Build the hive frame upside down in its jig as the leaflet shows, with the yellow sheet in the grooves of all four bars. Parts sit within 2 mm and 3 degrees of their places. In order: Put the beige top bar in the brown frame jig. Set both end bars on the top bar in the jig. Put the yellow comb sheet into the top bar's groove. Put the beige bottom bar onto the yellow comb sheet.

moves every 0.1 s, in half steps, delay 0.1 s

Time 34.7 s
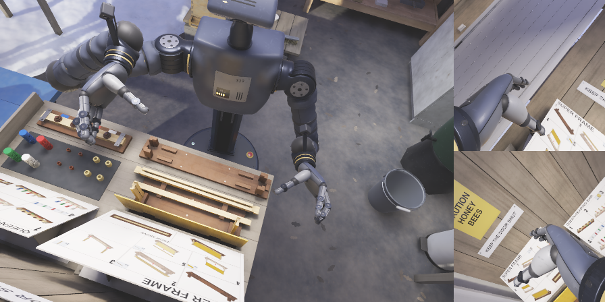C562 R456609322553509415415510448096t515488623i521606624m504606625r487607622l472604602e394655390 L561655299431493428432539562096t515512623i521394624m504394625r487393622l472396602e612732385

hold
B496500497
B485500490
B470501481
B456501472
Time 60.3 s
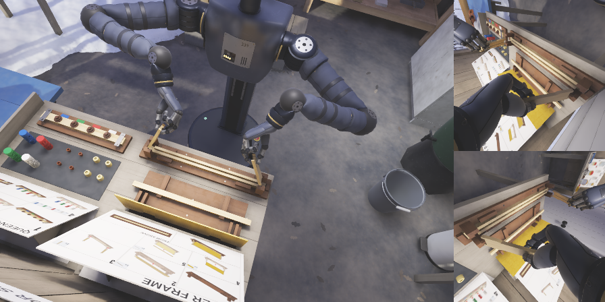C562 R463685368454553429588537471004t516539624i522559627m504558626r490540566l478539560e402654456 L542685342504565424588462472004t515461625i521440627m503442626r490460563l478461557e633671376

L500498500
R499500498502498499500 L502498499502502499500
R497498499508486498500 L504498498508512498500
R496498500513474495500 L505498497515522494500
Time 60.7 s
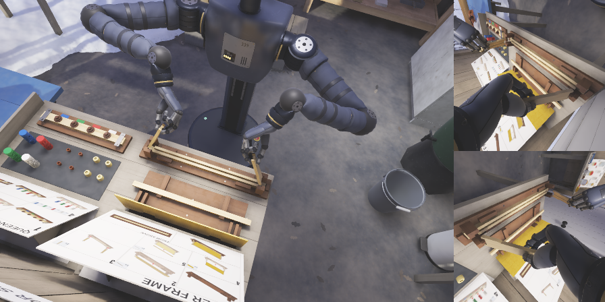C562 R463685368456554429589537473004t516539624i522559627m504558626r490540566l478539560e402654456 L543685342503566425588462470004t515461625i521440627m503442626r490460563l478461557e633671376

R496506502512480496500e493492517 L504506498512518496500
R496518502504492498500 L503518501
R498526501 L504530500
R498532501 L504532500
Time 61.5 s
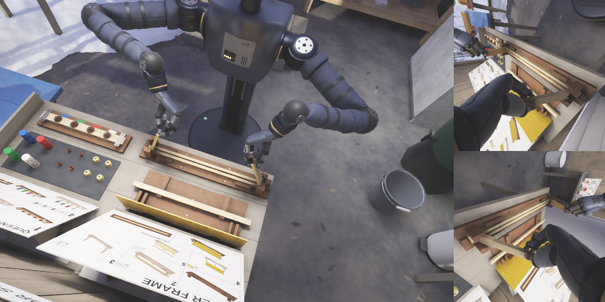C562 R463692368465558426592537486000t508543623i522553625m504554625r490540566l478539560e401657460 L545694342497571430583463459004t515461625i521440627m503442626r490460563l478461557e637673380

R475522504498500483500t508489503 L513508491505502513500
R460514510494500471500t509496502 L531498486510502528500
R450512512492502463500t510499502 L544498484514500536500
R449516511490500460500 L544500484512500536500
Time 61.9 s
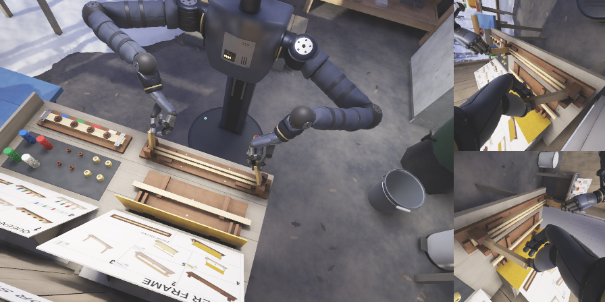C562 R458693370473559424596524485005t502532624i522553625m504550623r490540566l478539560e398660472 L549695341486573433587477457004t515461625i521440627m503442626r490460563l478461557e647671390

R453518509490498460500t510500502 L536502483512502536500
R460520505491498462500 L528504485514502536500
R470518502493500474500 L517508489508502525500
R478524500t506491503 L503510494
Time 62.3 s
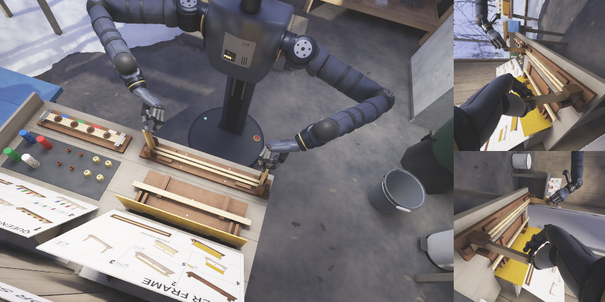C562 R453693372491559419599497487000t504542622i522553625m504553624r490540566l478539560e397664483 L556695339467573440589504455004t515460625i521440627m503442626r490460563l478461557e656666401

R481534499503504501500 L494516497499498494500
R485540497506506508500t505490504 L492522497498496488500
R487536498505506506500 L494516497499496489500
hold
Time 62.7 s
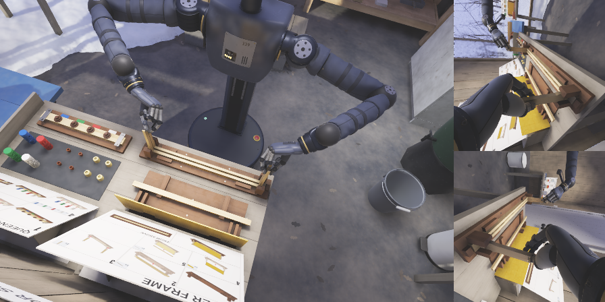C562 R452695372488558419599500485000t498545620i522553625m504555625r490540566l478539560e397663483 L556698339469572438590501456004t515460624i521440627m503441626r490460563l478461557e655667400

Rt509492504
hold
R487524496t514489504i502506500m502503500 Lt499499499i500505498m501506497
R489512497t517480505i502511500m502510500 Lt500499500i500502500m500502500
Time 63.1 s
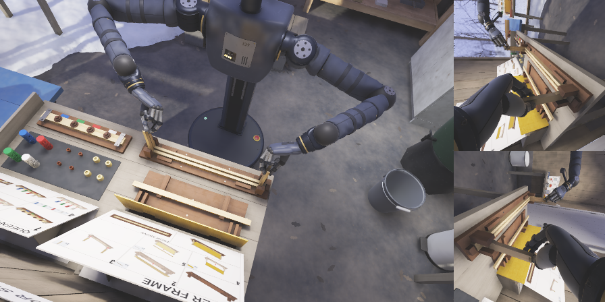C562 R451695372487558420599500484000t498547619i522554625m505555625r490540566l478539560e397664483 L556698339470573438590500457005t515461625i521440627m503442626r490460563l478461557e655667400

R489500497t519477506 L496502497t500500499i500499500m500499500
R490492498t521474506i501506501 L496500497t500501500i499497500m499497500
R489488501t520474506 Lt500502500i499496500m499496500
R489488501t522475504 L496496500t500504500i499496500m499496500
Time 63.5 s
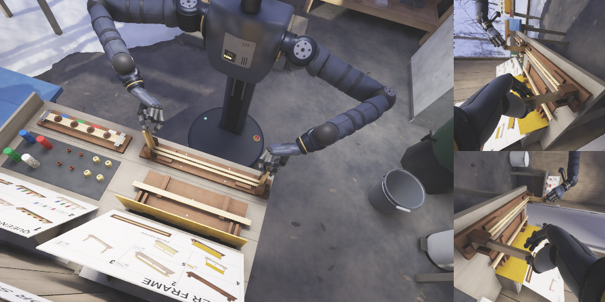C562 R451693372487559421599500484024t518525624i524564626m506564625r490540566l478539560e397663483 L556698338471573438590500457010t514463625i521437627m503439626r490460563l478461557e655667400

R497482499t504497501 L498492501t500508500i501496500m501494500r500500502l500500501
R502476499t493508500e499486498 L503472501i502499499m503498499l500500502
R504466498500502500500t489511500 L502448499501498502500i503501499r500500502
R502460486506510490500 L490428489508490507500m502501499r500500502
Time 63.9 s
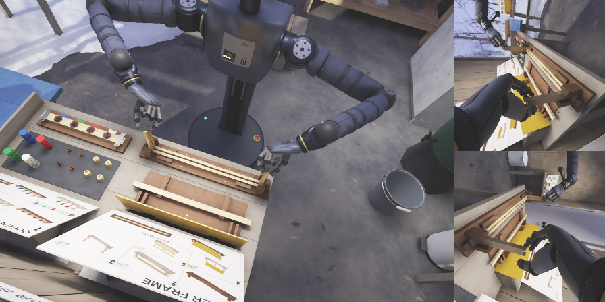C562 R450688372487559421599499483024t518526625i524564626m506565625r490540566l478539560e397661483 L556692338471573438590500457020t514470625i523435626m505435626r490460565l478461558e655666399

R500460470511520478500 L479426477519478510500t501501500l501500501
R500468453518532466500 L471448461531466516500
R503480442523540457500t499501500 L465474450537458519500m501500500e461514451
R503488437523544454500 L462488450539454523500
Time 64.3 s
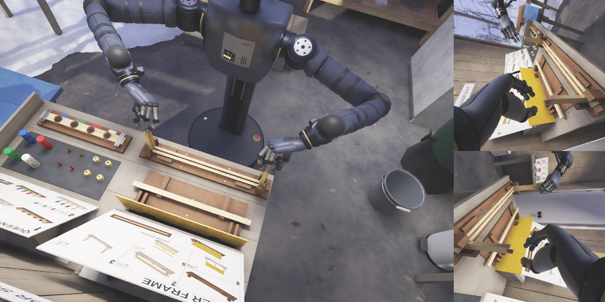C562 R451682363486572432590481462020t515529625i524564626m506565625r490540566l478539560e398658473 L550681331476582448597516480020t515471625i524435626m506435625r490460566l479461559e648670390

R502490436523546454500 L462488450539452523500
R502490438523546454500e512486442 L462490450541452522500
R501490436523546454500e516486440 L462492450539452523500
R500494435523544454500e520490438 L462496448539450523500
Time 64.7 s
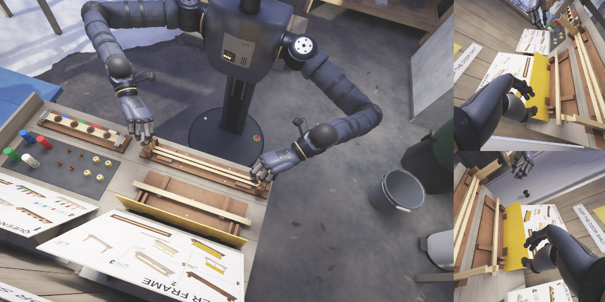C562 R451680350493586450562464430020t515529625i524564626m506565625r490540566l478539560e401656460 L542680321477591466592532521020t515471625i524435626m507435625r490460566l479461559e638672381

R499498433522544452500 L461500443539450523500
R499502428523546454500 L460504440541452522500
R498508422523546454500 L456510437541452522500
R496520414523546454500 L452520430539452523500
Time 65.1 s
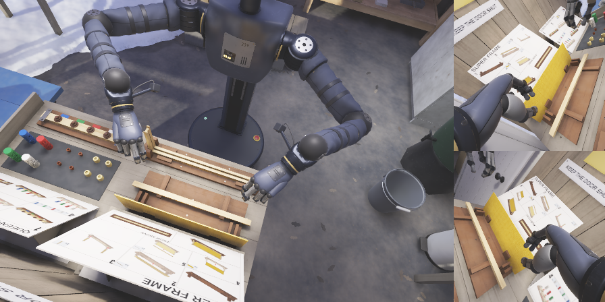C562 R452680336511593465523464410020t515529625i524564626m506565625r490540566l478539560e406656446 L533680309471594485572532561020t515471625i524435626m507435625r490460566l479461559e626673372

R495530408525546453500 L451528424539452523500
R496534405523544454500e555508419 L449536420538452521500
R497536407521542458500 L450536422535454520500e422504471
R497528425516534467500 L460530437529464517500
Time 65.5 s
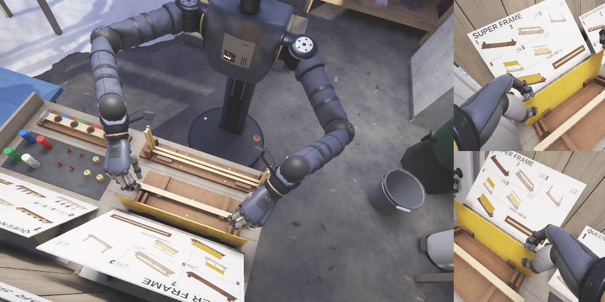C562 R451687316533591475482480404020t515529625i524564626m506565625r490540566l478539560e418657429 L522687294458591500542519589020t515471625i524435626m507435625r490460566l479461559e610675365

R498520449512524476500 L473520458520474512500
R499512476505512488500 L487512480510486506500
L495502496
R500500500500502500500
